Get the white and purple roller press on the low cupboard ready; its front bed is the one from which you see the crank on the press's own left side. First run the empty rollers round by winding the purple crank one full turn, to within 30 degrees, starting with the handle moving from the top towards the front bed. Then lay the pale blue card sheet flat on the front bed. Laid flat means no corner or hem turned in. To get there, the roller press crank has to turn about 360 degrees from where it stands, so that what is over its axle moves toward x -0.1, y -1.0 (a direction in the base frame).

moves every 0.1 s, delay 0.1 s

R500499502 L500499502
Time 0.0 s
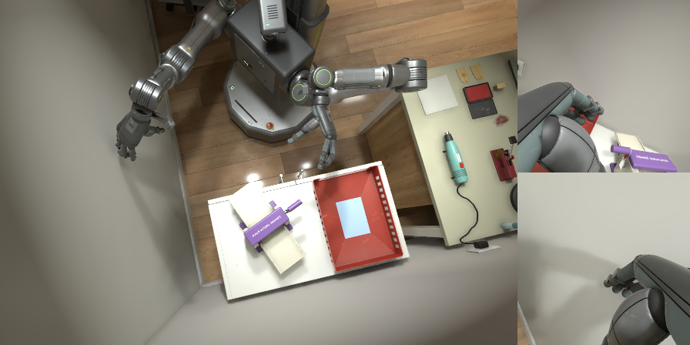C581 R404789323500600500427500432114t518487647i525624648m505625649r485625645l467623622e425796399 L541787314447550431429518568114t518513647i525376648m505376649r485375645l467377622e631783381

R500498502 L500498502
R500495502e501495500 L500495502e500496497
R500490502e501491500 L500490501e500492496
R500485502e500486499 L500485501e500486496
R500480502e500481499 L500480501e500481496
R500475502e501476500 L500475502e500476497
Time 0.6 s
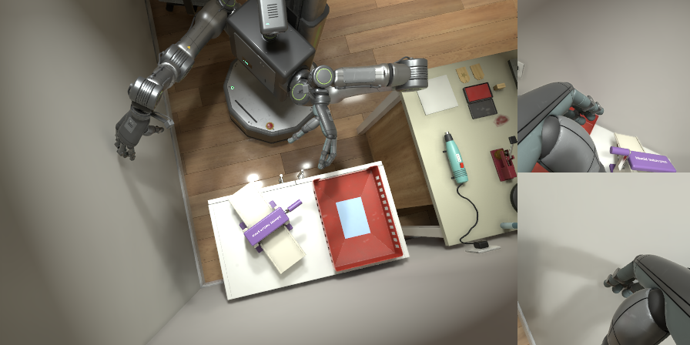C581 R404786323500600500427500431114t518487647i525624648m505625649r485625645l467623622e425794399 L540784314447550431429518568114t518513647i525376648m505376649r485375645l467377622e631781381

R500470502e502470501 L500470502e499472499
R501465502e505463503 L500465502e499470501
R501465502e505463502 L500465502e499469501
R500466501e504465502 L500466502e499470499
R500468501e503467501 L500467502e499470498
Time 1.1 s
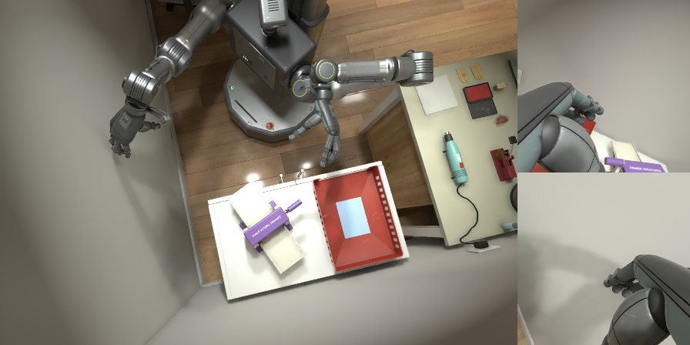C581 R404775323500600500427500431114t518487647i525624648m505625649r485625645l467623622e426782400 L541773314448550431429518568114t518513647i525376648m505376649r485375645l467377622e631770382

R499469501e502469500 L499468501e499470497
R500469502e501470500 L500469501e499470497
R500470502e500472499 L500471502e500471496
R500470502e500472499 L500470502e500471496
R500470502e501471500 L500469502e500471496
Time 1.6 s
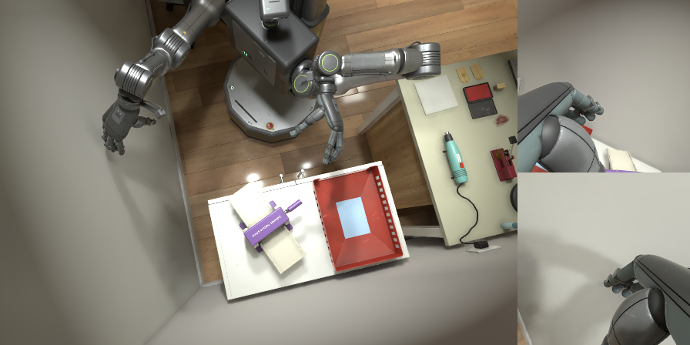C581 R404763323500600500427500431114t518487647i525624648m505625649r485625645l467623622e427770400 L541761314448550431429518568114t518513647i525376648m505376649r485375645l467377622e631758382

R500470502e501471499 L500469501e500471496
R500469502e502470500 L500469502e500471497
R500468502e502468501 L500468502e499470497
R500469502e501470500 L500469502e500470497
R501469502e501469500 L500469502e500470497
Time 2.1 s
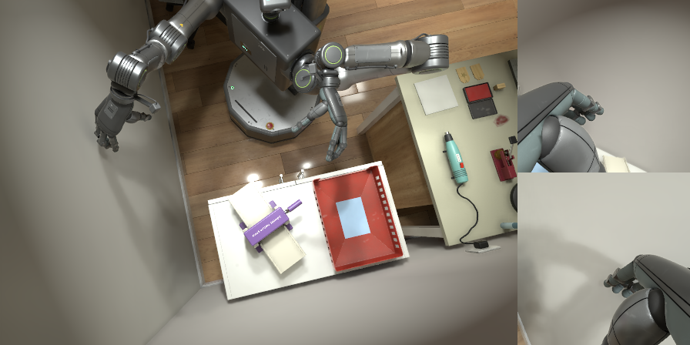C581 R404751323500600500427500431114t518487647i525624648m505625649r485625645l467623622e427758400 L541749314447550431429518568114t518513647i525376648m505376649r485375645l467377622e631746382

R501471502e500472499 L500470502e500471496
R500470502e501470500 L500469501e500471496
R500469502e502469500 L500469502e499471497
R500470502e501471500 L500470502e500471496
R500470502e500471499 L500470502e500471496
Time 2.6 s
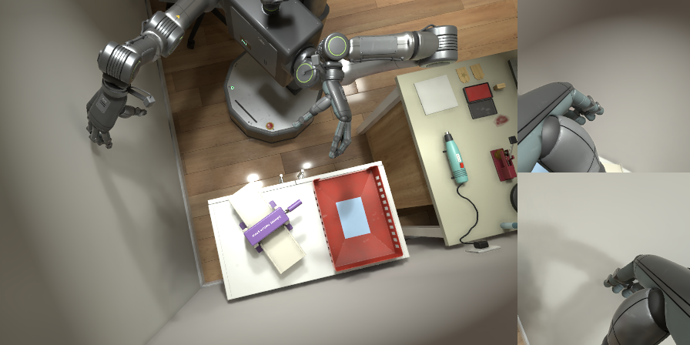C581 R404740323500600500427500431114t518487647i525624648m505625649r485625645l467623622e427746400 L541737314447550431429518568114t518513647i525376648m505376649r485375645l467377622e631735382

R500469502e501470500 L500469502e500470496
R500468502e502468500 L500468501e499469497
R500469502e501470500 L500469502e499470497
R501469503e502469500 L500468502e499470497
R500470503e501471500 L500470502e500471497
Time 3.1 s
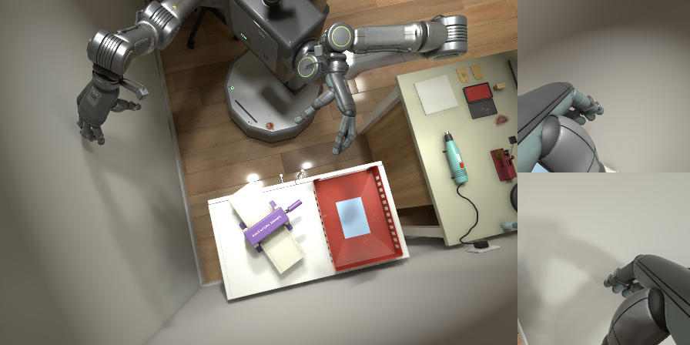C581 R404728323500600500427500431114t518487647i525624648m505625649r485625645l467623622e427734400 L541726314448550431429518568114t518513647i525376648m505376649r485375645l467377622e631723382

R500471502e501471500 L500470502e500471497
R500471502e501471499 L500471502e500472496
R500472502e500472499 L500471502e500472495
R500474502e499476498 L500473502e500473494
R500477502e496481496 L500477502e501474491
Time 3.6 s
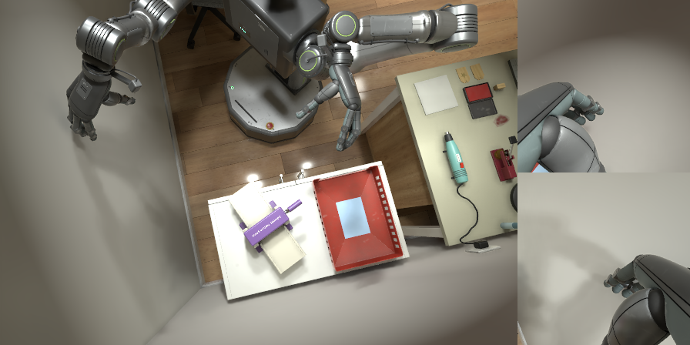C581 R404716323500600500427500431114t518487647i525624648m505625649r485625645l467623622e426723400 L541714314448550431429518568114t518513647i525376648m505376649r485375645l467377622e631711382

R500482502e497486497 L499482502e501480492
R500488502e499490498 L499488502e500486493
hold
hold
hold
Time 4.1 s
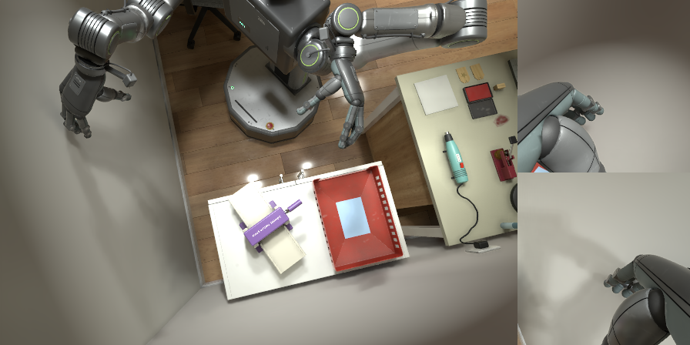C581 R404710323500600500427500432114t518487647i525624648m505625649r485625645l467623622e425718399 L540708314447550431429518568114t518513647i525376648m505376649r485375645l467377622e631704381

hold
L500497502
R500496503 L500495502
R500492503e502492500 L500492502e499494496
R501486503e502487500 L500487502e500489495
R501481502e501482499 L500481502e500483494
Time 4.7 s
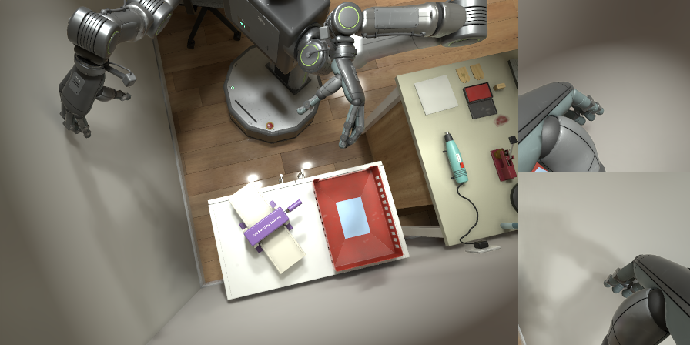C581 R404709323500600500427500431114t518487647i525624648m505625649r485625645l467623622e425717399 L540707314448550431429518568114t518513647i525376648m505376649r485375645l467377622e631703382

R501477502e501477499 L500477502e500477495
R500472502e502472500 L500472502e499473497
R500467502e504465502 L500467502e499470499
R500464503e506461503 L500464502e498469500
R500464503e506461503 L500464503e499469500
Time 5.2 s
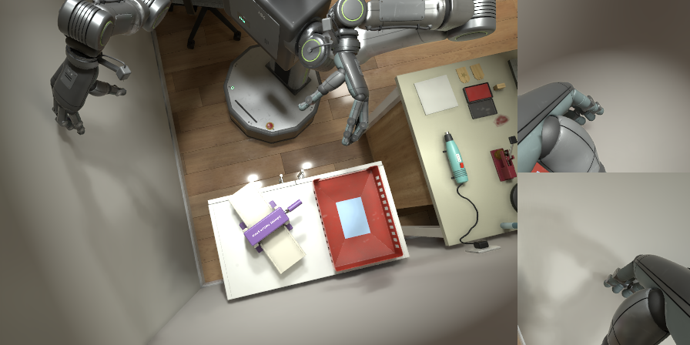C581 R404700323500600500427500431114t518487647i525624648m505625649r485625645l467623622e425708400 L540698314448550431429518568114t518513647i525376648m505376649r485375645l467377622e631695382

R500467503e503466501 L500467502e499470498
R500469502e502469500 L500469502e500471496
R500471502e501471500 L500470502e500471495
R500470502e501470500 L500469502e500471496
R500470502e502469500 L500469502e500471497
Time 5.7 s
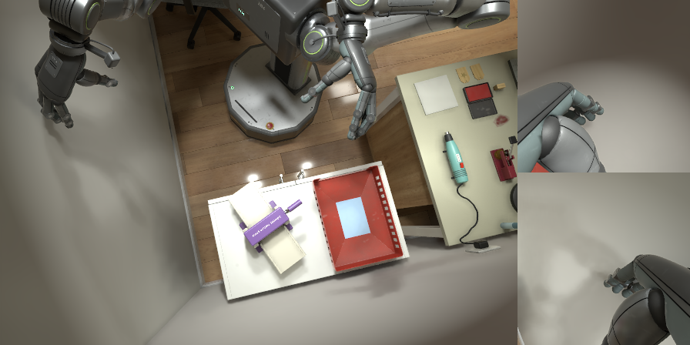C581 R404687323500600500427500431114t518487647i525624648m505625649r485625645l467623622e426694400 L541686314448550431429518568114t518513647i525376648m505376649r485375645l467377622e631683382

R500470503e502470500 L500469503e499471496
R500469503e502469500 L500469503e499471497
R500470503e501471500 L500470502e500471496
R500469502e502469500 L500469502e499471496
R500470502e501471499 L500470502e500471495
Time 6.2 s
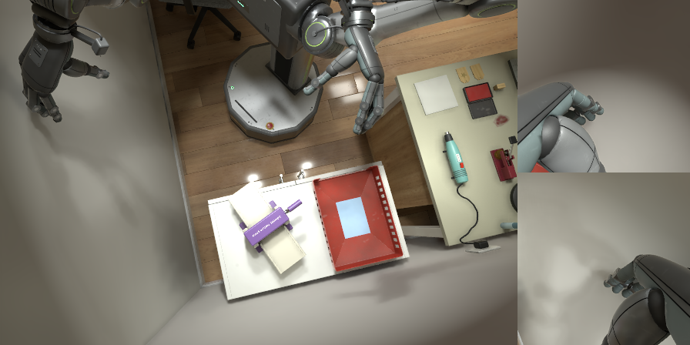C581 R404676323500600500427500431114t518487647i525624648m505625649r485625645l467623622e426683400 L541674314447550431429518568114t518513647i525376648m505376649r485375645l467377622e631671383

R500469502e502469500 L500469502e500470496
R501469503e502468500 L500468502e499470496
R501470503e502470500 L500469502e499471496
R501471503e501471500 L500471502e499472496
R500471503e502471500 L500471503e499472496
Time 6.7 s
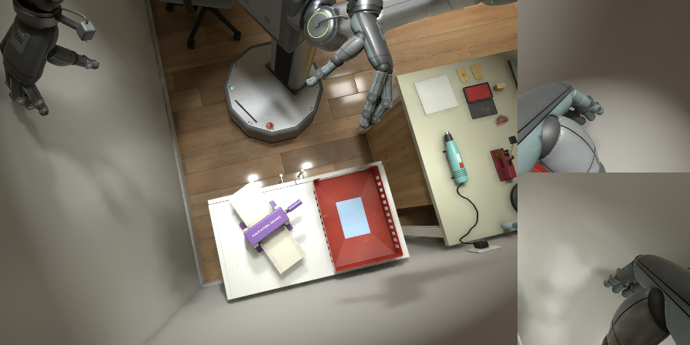C581 R404664323500600500427500431114t518487647i525624648m505625649r485625645l467623622e426671400 L541662314448550431429518568114t518513647i525376648m505376649r485375645l467377622e631659383

R500472502e501472499 L500472502e500472495
R500471502e501471499 L500471502e500471495
R500470503e502469500 L500469502e500470496
R500470503e502470500 L500469503e499471496
R500469503e502469500 L500469503e499471497
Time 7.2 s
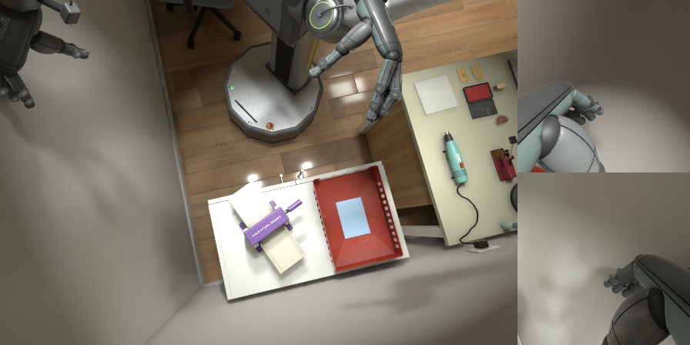C581 R404653323500600500427500431114t518487647i525624648m505625649r485625645l467623622e426660400 L541651314448550431429518568114t518513647i525376648m505376649r485375645l467377622e631648382

R500470503e502470500 L500469503e500471496
R500470503e502469500 L500469502e499471496
R500472503e501472499 L500471502e500472495
R500471503e502471500 L500471502e499472495
R500472503e501472499 L500472502e500472495
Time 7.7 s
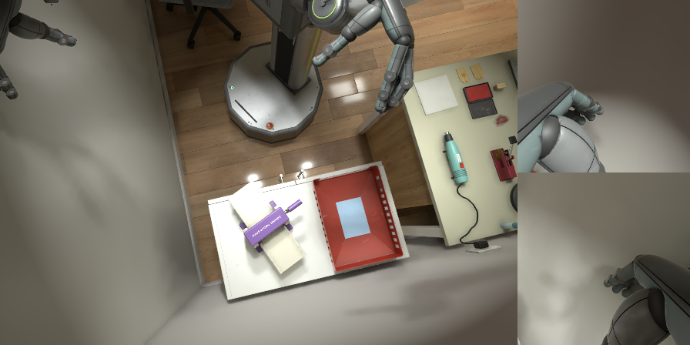C581 R404642323500600500427500431114t518487647i525624648m505625649r485625645l467623622e426649400 L541640314448550431429518568114t518513647i525376648m505376649r485375645l467377622e631637383

R501474502e500475498 L500474503e500473493
R501478503e497481496 L500478503e501475491
R501483503e497486497 L500483503e501481491
R500489503e499491498 L499488502e500487493
hold
